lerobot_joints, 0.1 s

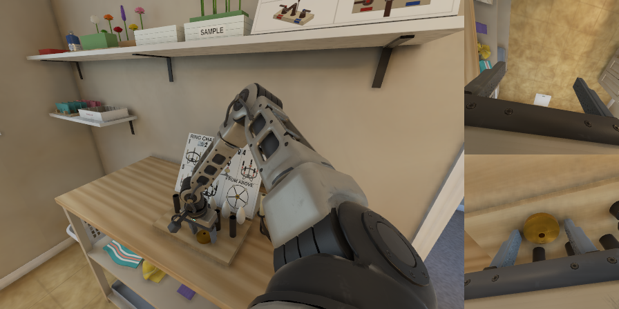R joints -58 129 8 97 -81 39 -59, 389 -450 877, 0 -17 -98, 100 0 0, 70. L joints 149 14 -119 75 -34 98 -130, 398 67 1327, 0 0 -100, 0 100 0, 110. Torso joints 478. Base. Head -62 24. Camera 83 -82 1386, 43 -81 -41, -88 -47 0
{"right_j1.pos": -58.1, "right_j2.pos": 129.1, "right_j3.pos": 7.6, "right_j4.pos": 97.3, "right_j5.pos": -81.2, "right_j6.pos": 38.7, "right_j7.pos": -59.1, "right_grip.pos": 64, "left_j1.pos": 149.2, "left_j2.pos": 13.9, "left_j3.pos": -119.1, "left_j4.pos": 75.5, "left_j5.pos": -33.6, "left_j6.pos": 98.2, "left_j7.pos": -129.7, "left_grip.pos": 100, "t1.pos": 478.1, "forward.pos": 0.0, "left.pos": 0.0, "turn_left.pos": 0.0, "pan.pos": -62.0, "tilt.pos": 24.0}

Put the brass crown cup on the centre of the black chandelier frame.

{"right_j1.pos": -58.2, "right_j2.pos": 129.1, "right_j3.pos": 7.6, "right_j4.pos": 97.3, "right_j5.pos": -81.3, "right_j6.pos": 38.7, "right_j7.pos": -59.0, "right_grip.pos": 45, "left_j1.pos": 149.2, "left_j2.pos": 13.9, "left_j3.pos": -119.1, "left_j4.pos": 75.5, "left_j5.pos": -33.6, "left_j6.pos": 98.2, "left_j7.pos": -129.7, "left_grip.pos": 100, "t1.pos": 478.1, "forward.pos": 0.1, "left.pos": 0.0, "turn_left.pos": 0.0, "pan.pos": -62.0, "tilt.pos": 24.0}
